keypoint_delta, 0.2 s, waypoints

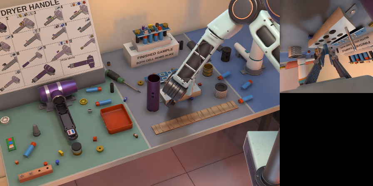R 186 1058 1204, 24 56 79, -96 -1 29, 16. Base. Camera 1125, 0 68 73, 100 0 0

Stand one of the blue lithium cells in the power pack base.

R501501501509502495487502501
